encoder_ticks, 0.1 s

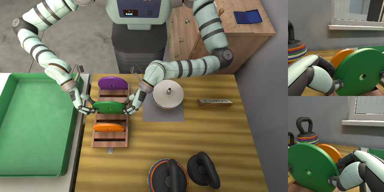R joints 39 70 -33 116 69 -40 83, 542 -183 103, 8 70 -71, 100 -6 5, 3, tips 12 32 104, 20 47 105, 5 48 105. L joints 70 39 -64 110 37 -60 132, 541 -64 103, 9 -74 -67, -100 -7 -6, 3, tips 12 -33 104, 18 -49 105, 6 -49 105. Torso joints 179. Base. Camera 773 9 715, -42 2 -91, 1 100 2
2493,2844,1669,3371,2830,1592,2988,3,12,32,104,20,47,105,5,48,105,2844,2495,1317,3296,2474,1361,3553,3,12,-33,104,18,-49,105,6,-49,105,179,0,0,2048

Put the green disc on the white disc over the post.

2566,2862,1665,3386,2899,1517,3048,0,19,68,79,15,26,94,4,28,93,2907,2542,1323,3317,2591,1347,3551,0,19,-70,79,16,-30,95,3,-30,93,180,0,0,2048
